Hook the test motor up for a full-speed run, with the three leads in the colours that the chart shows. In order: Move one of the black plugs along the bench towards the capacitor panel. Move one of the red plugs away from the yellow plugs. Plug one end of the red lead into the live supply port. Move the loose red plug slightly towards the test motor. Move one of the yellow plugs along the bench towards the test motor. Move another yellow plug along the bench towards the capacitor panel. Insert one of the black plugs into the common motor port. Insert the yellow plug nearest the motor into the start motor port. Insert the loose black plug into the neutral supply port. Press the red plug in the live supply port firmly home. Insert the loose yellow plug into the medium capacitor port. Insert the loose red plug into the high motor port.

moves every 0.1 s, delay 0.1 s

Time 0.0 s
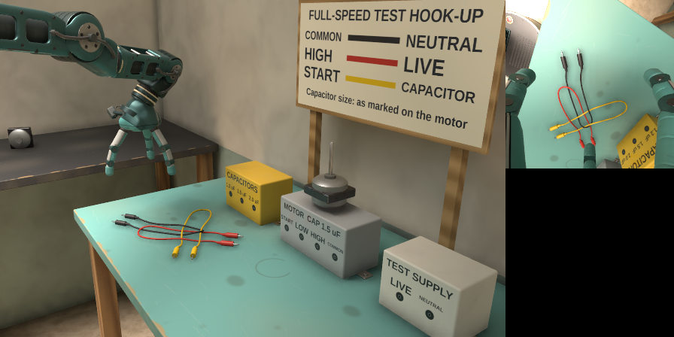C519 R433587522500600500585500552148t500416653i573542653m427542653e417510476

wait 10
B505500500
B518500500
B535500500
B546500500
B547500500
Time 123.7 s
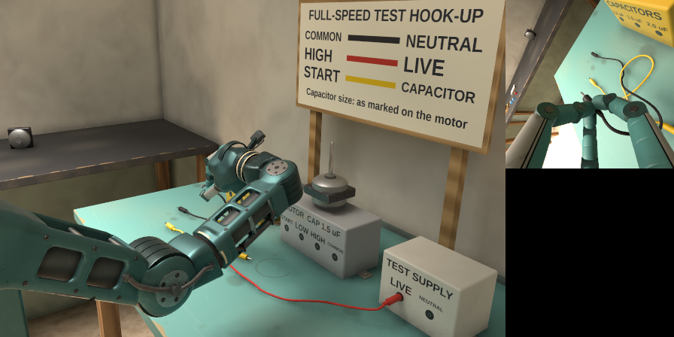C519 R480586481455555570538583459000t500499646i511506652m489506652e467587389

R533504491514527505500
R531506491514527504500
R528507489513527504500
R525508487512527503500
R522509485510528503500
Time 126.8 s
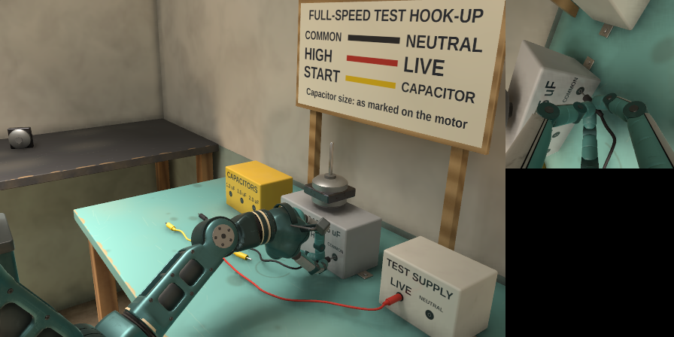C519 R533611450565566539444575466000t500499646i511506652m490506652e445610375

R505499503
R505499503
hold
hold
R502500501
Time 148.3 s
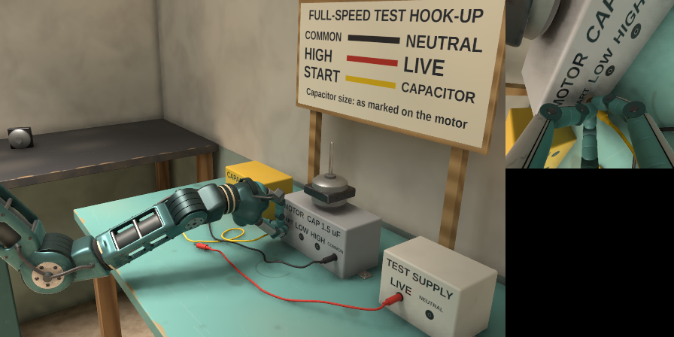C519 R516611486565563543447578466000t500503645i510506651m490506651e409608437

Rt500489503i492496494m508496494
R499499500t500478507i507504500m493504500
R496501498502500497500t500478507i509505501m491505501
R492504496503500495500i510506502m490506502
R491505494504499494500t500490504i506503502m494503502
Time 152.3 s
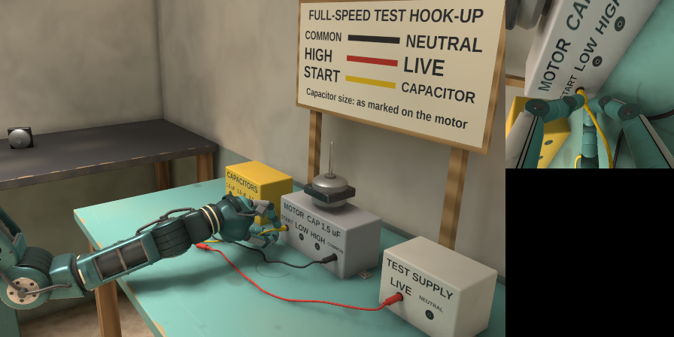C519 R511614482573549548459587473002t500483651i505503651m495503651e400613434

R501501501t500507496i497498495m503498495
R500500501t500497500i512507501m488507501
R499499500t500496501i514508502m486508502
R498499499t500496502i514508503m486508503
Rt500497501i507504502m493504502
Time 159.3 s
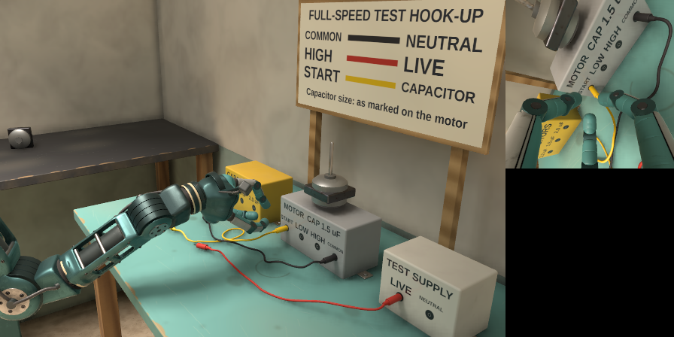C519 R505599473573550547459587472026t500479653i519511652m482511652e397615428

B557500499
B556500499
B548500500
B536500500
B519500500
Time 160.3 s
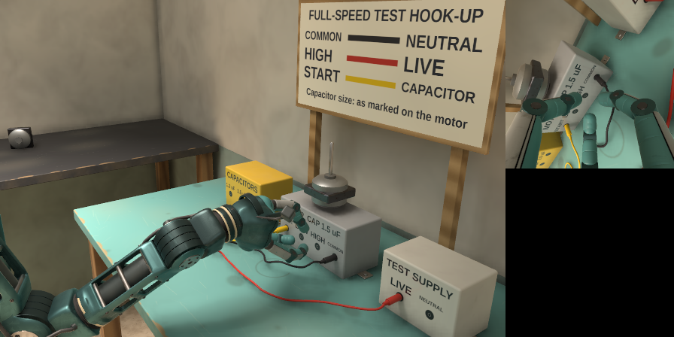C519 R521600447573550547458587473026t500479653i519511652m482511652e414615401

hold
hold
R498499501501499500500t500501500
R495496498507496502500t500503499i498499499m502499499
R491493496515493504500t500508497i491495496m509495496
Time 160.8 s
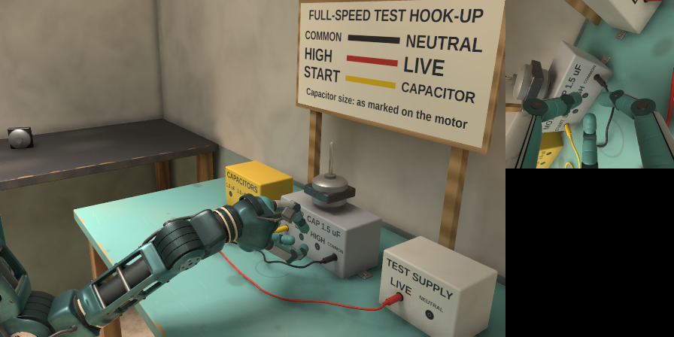C519 R521599447572549549458587474025t500480653i519511652m482511652e414615401

R486485500525490505500t500502499i498499499m502499499
R483478508531490504500t500506498i493496497m507496497
R484475515535493505500t500496501i503502502m497502502
R486476520536497506500
R490480522535500508500t500495502
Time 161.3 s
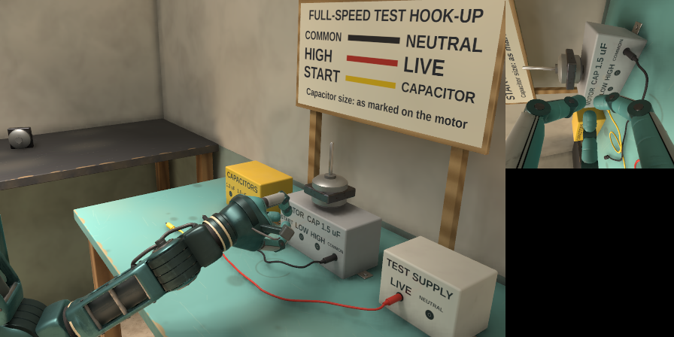C519 R513589451560523577452587511015t500484651i514508651m487508650e411617398

R493483523534502510500
R494488521530503511500
R494490520528504511500
R494492519528505513500
R492494519530506515500
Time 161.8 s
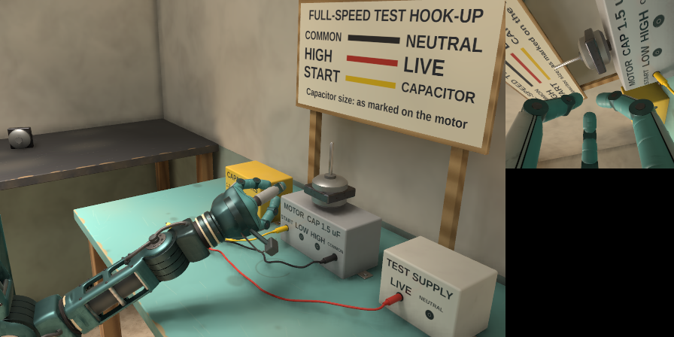C519 R510581462562490578439557556022t500480653i516509652m484509652e406618403

R491496518531506516500
R490496516531506516500
R489496514531506516500
R487497512531506516500
R486499510531506516500
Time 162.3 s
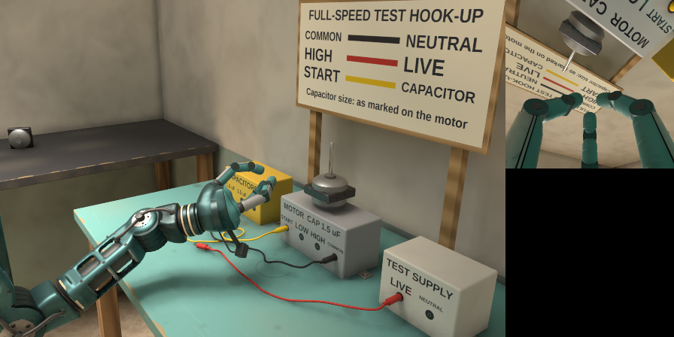C519 R505579470575472560438500578022t500480653i516509652m484509652e403618409

R486501509530506516500
R486503509530505516500
R486504509530505517500
R487506510530505518500
R487508511530505518500
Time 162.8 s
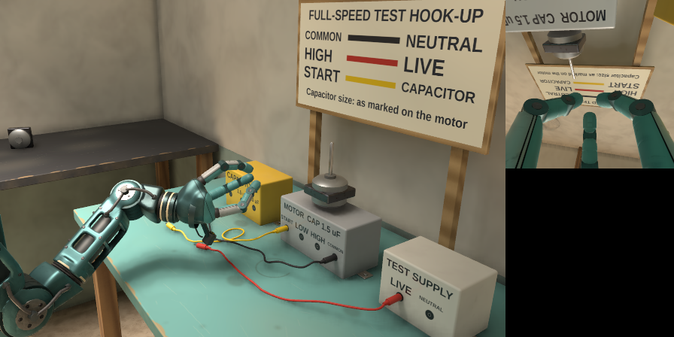C519 R498580474589470535454442567022t500480653i516509652m484509652e402616418

R487510513529504519500
R487511515529504520500
R487512518528503521500
R487512520527503522500
R488512523526502523500
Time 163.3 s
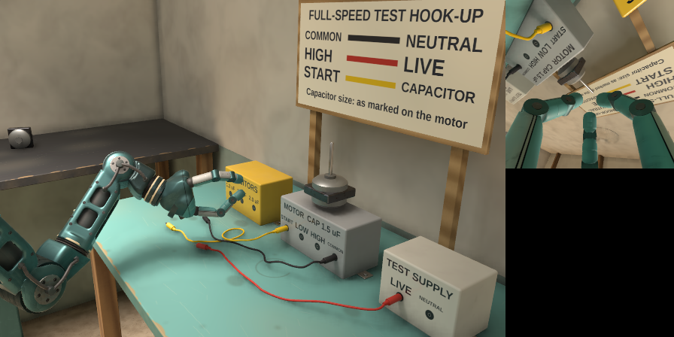C519 R491586481598491517487405528022t500480653i516509652m484509652e403612428

R490513526526502524500
R491513528525501525500
R492511530524500526500
R493511531522499527500
R493511531521499528500
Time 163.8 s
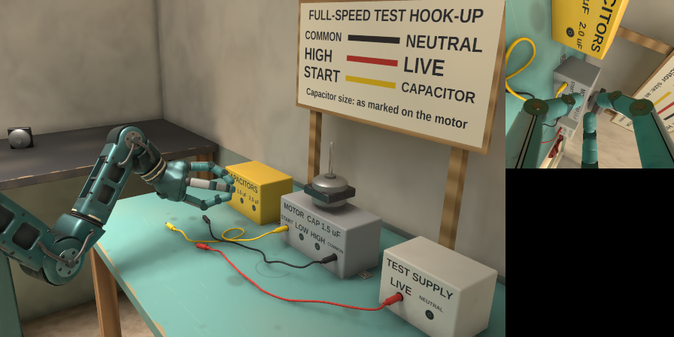C519 R485594495594528518531406484022t500480653i516509652m484509652e409605438

R494511529520499529500
R495511527519499530500
R496510524518499531500
R496510520517499532500
R496510516515500532500
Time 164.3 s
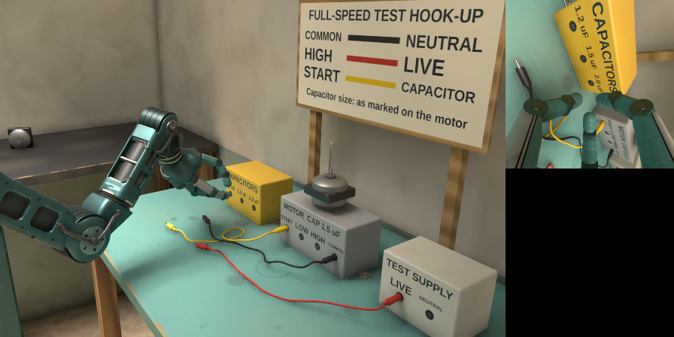C519 R481600510569564534572444458022t500480653i516509652m484509652e421595443

R495510512514501533500
R495509508513501533500
R495508505513502533500
R495508501512504533500
R495507499511505534500
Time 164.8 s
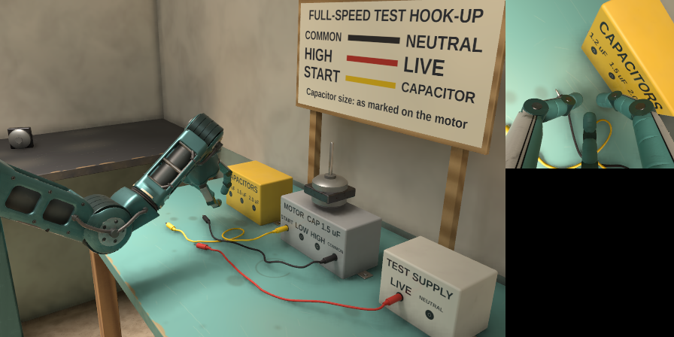C519 R477606515526583549586503449022t500480653i516509652m484509652e433589440

R497506497510505534500
R498505495509506533500
R500506494509507533500
R501508493508508532500
R501510493507508529500
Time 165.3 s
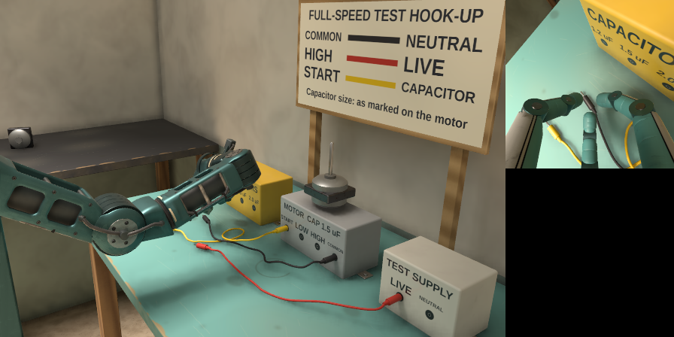C519 R475609514483576562560558445022t500480653i516509652m484509652e441586433

R501510493505508524500
R501507496503505515500
hold
hold
hold
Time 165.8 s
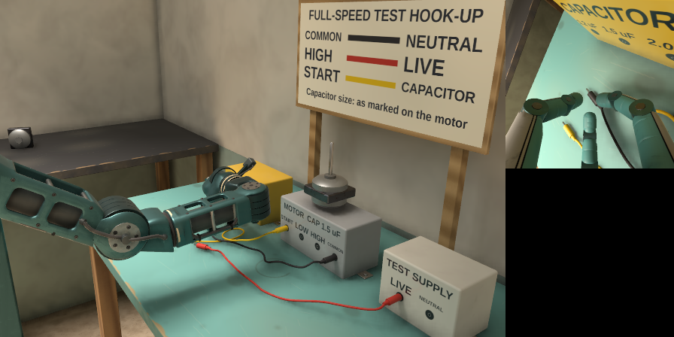C519 R475612512467565569536576445022t500480653i516509652m484509652e443586429

R499506499500502504500
R499510498501503508500
R499509498501502507500
hold
hold
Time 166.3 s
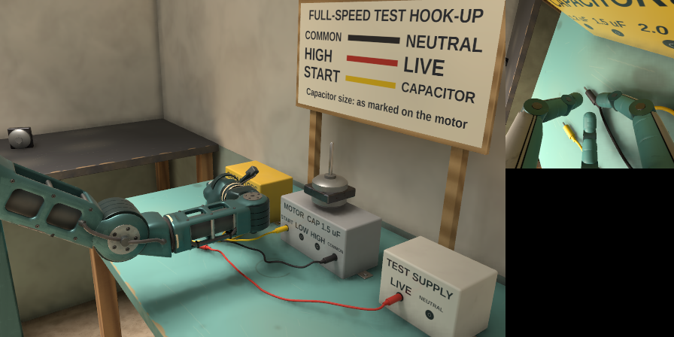C519 R475615511464562570528579445022t500480653i516509652m484509652e443586428

hold
R494502508500502500500
R488506515500504500500
R489509513
R495510505
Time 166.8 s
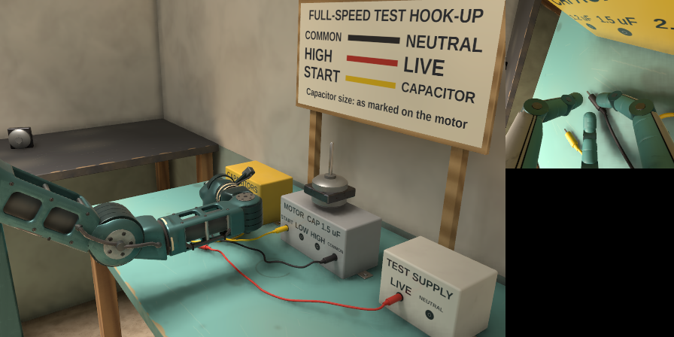C519 R472616515467562571526579444022t500480653i516509652m484509652e441589429

R500509500501501500500
R501508500t500503500i498499501m501499501
R501506500t500505500i497498501m503498501
R500504500t500505500i496498500
Rt500505500i495497500m504498500
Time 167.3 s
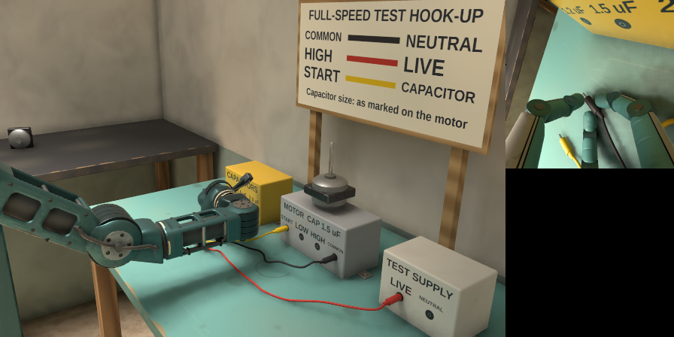C519 R472619515467561572526579445016t500484653i514508653m486508652e440589430

Rt500501500i499499500m501500500
Rt500504498i494497497m505497497
Rt500508495i488493492m512493493
Rt500514492i481489487m518489488
Rm518489488
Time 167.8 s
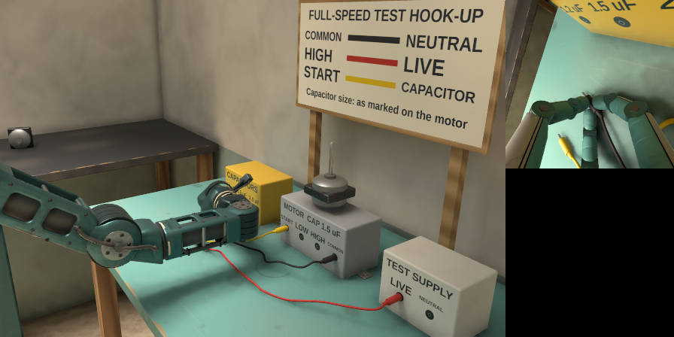C519 R472620515467561572526579445006t500492649i511506652m489507651e440589429

R500500500
R500498500t500503498
R500495500
R500491500
R500485500
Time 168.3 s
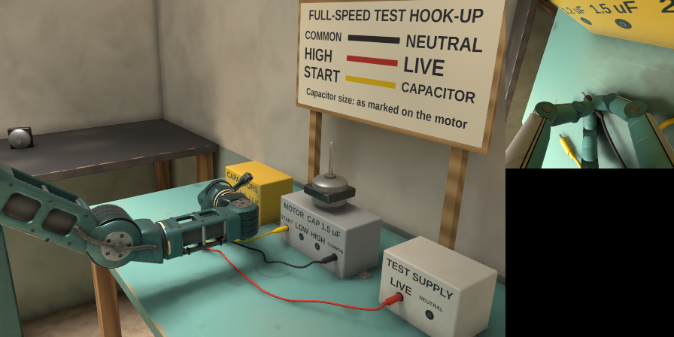C519 R472619516467561572526579444002t500497646i511506651m489506651e440590429

R500482500
R500487500
hold
R499499500
hold
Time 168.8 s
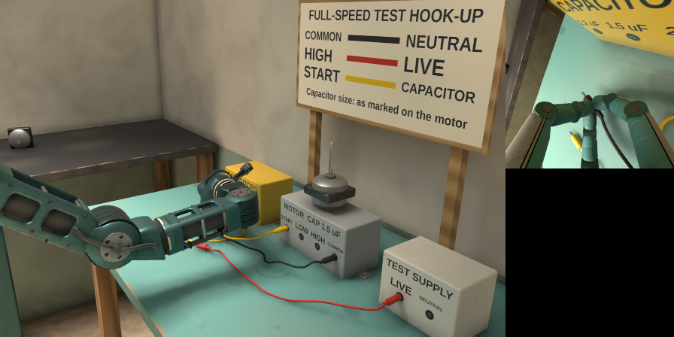C519 R472613516467561572526579444002t500497646i511506651m489506651e439590429

hold
R497489490501496501500
R494479478502492502500
R490473466503490502500
R485473457503488502500
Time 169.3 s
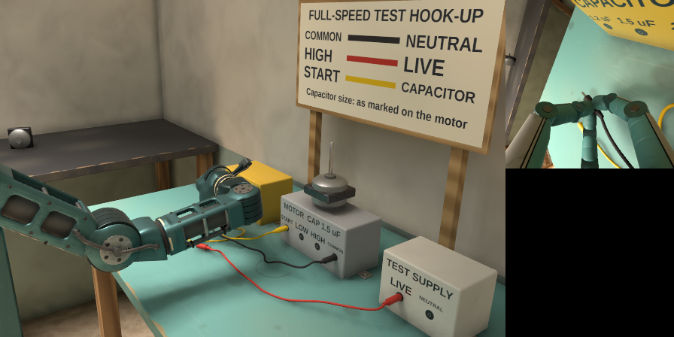C519 R470608510461559571528580448002t500497646i511506651m489506651e440590428

R485477449503489502500
R487483444502491501500
R492489442501494501500
R497492440
R504495439499501500500
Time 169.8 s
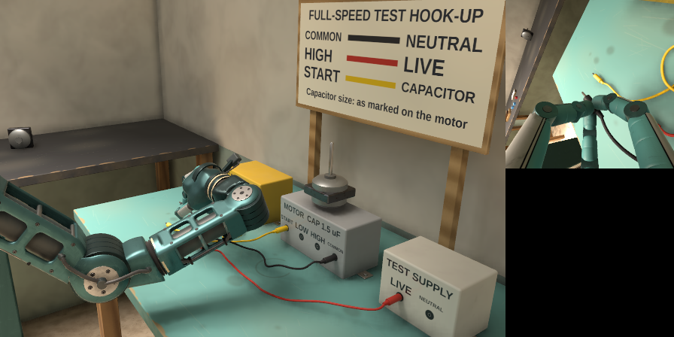C519 R464598482451556566534583455002t500497646i511506651m489506651e439597416

R509498440498504500500
R516499441497507500500
R521500443497511501500
R525500445498514501500
R528501447499517501500
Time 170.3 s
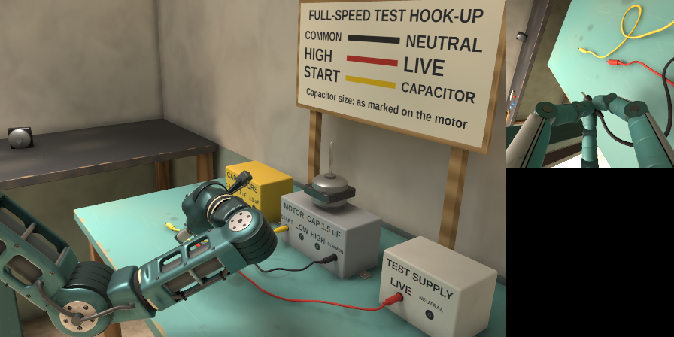C519 R472597452460559570527581448002t500497646i511506651m489506651e438601400

R532500450499519500500
R535501451499521500500
R537501453499523500500
R539501456500524500500
R541502458500525499500
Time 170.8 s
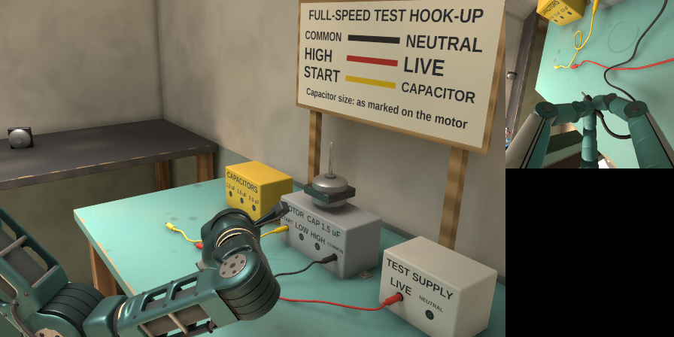C519 R490598427487559580506581441002t500497646i511506651m489506651e438600384

R543503460500525499500
R544504462500525499500
R546505464500525499500
R548507468500525499500
R550508471500525499500
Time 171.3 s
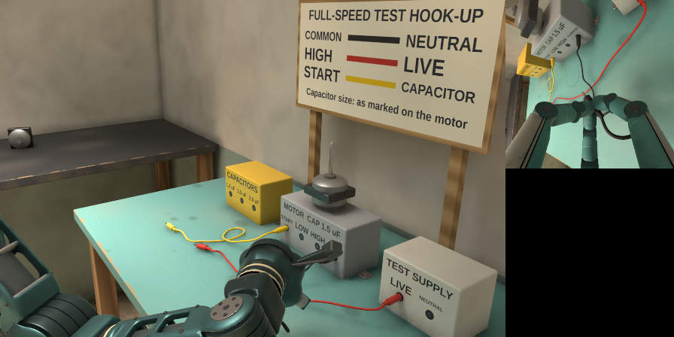C519 R515600407523559578481581444002t500497646i511506651m489506651e438598375

R552509476499524500500
R554510480499524500500
R555513489499524501500
R555514497499524501500
R550514506498521501500
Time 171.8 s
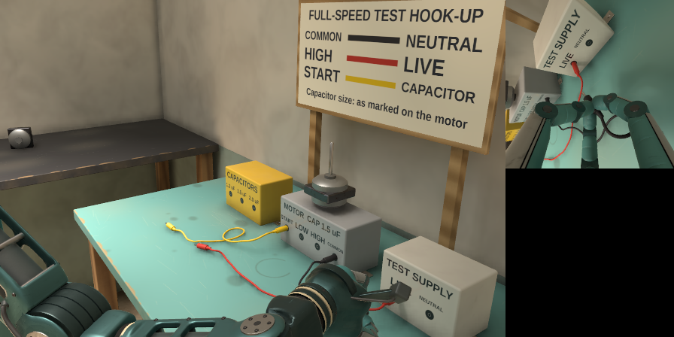C519 R543605396552560561459580457002t500497646i511506651m489506651e443594373

R543513512497518501500
R532511516497514500500
R522508517497510500500
R512504512498506499500
hold
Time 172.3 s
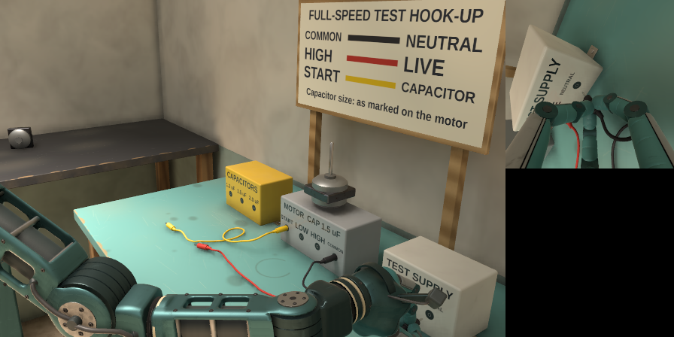C519 R561611401565563544448578465002t500498646i511506651m489506651e449589381

hold
R500499500500500500500
hold
R500500501
hold
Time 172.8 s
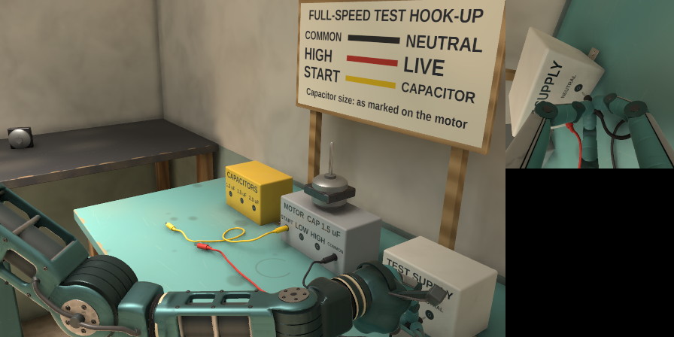C519 R562611402566562543448578466002t500498646i511506651m489506651e449589383

hold
R502500502
R505500504
R507500505501500499500
R506500505
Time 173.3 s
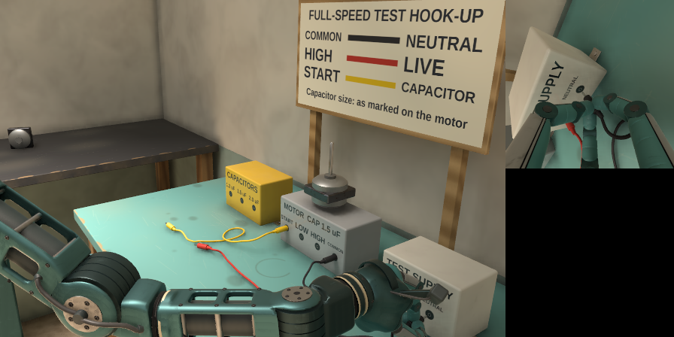C519 R563611403566562543448578466002t500498646i511506651m489506651e450588383

R506499504
R506499504
R505500504
R505499504
hold
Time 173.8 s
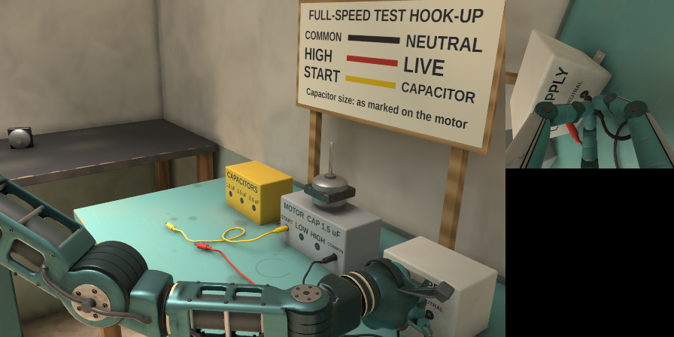C519 R565611405566562543448579466001t500498646i511506651m489506651e453584384

R503500503
hold
hold
R503500503t500510494i474485480m526485481
R505499504t500515489i468481471m532482472
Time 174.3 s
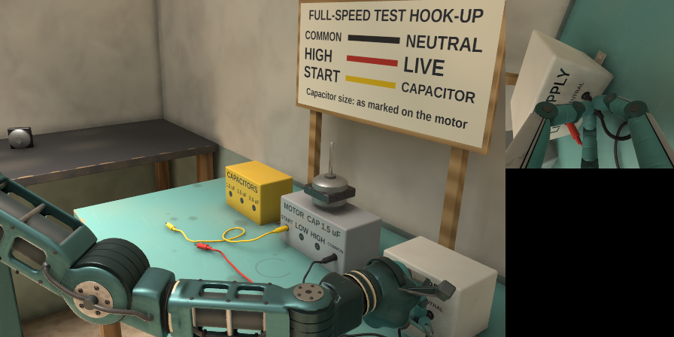C519 R566611405566562543448579466001t500498646i511506651m489506651e454583384

R506499506500500500500i467481470m533481471
R506498506i468481471
R506498507
R507498507
R507498507t500510492
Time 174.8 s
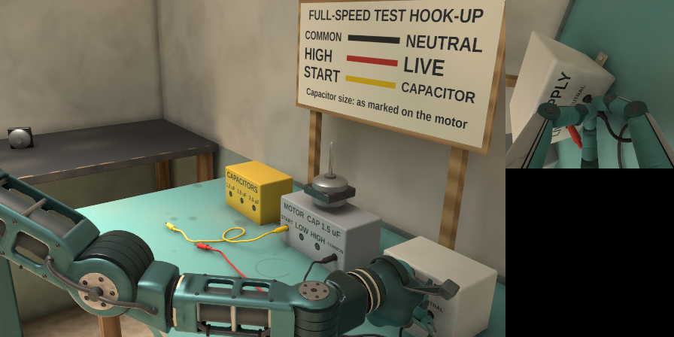C519 R567611406566562543448578466000t500502644i510506650m490506651e456580384

R505498506
hold
R503498504
hold
hold
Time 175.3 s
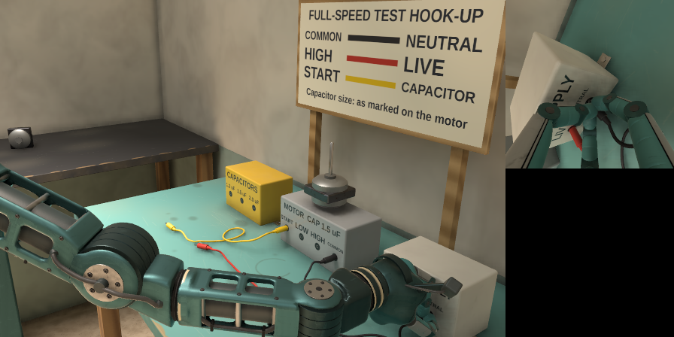C519 R569611407566562543448578466000t500502643i510506650m490506651e457577385

hold
hold
hold
hold
hold
hold
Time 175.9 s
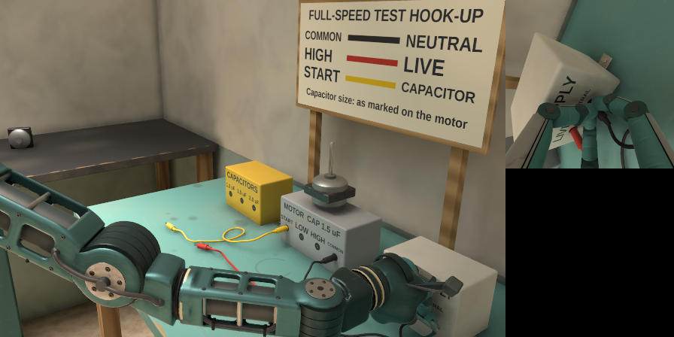C519 R569611407566562543448579466001t500502643i510506651m490506651e457577385

R499499501t500508493i469482473m531482473
R497499500t500499500i480489486m520489486
Rt500484507i498499498m502499498
Rt500477509i508504502m492505502
R494501497501500498500i509505502m491505502
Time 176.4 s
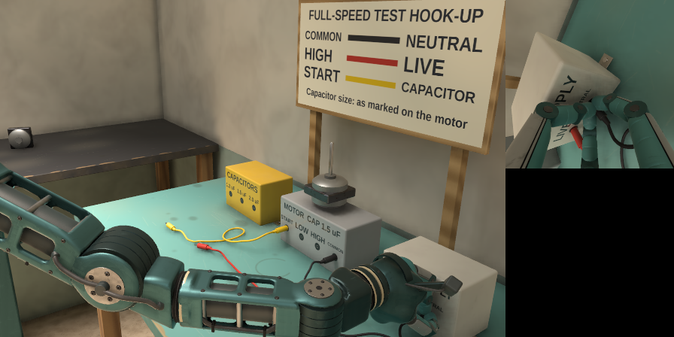C519 R569611407566562543448579466002t500496646i511506651m490506650e457579385

R491504495503500496500t500486505i510506502m489506503
R491505494504499494500t500489504i505503501m495503501
R491506493504499494500t500492502i501501500m499501500
R490505492503500495500t500498501i499499500
R490504493503500495500t500502500m501499500
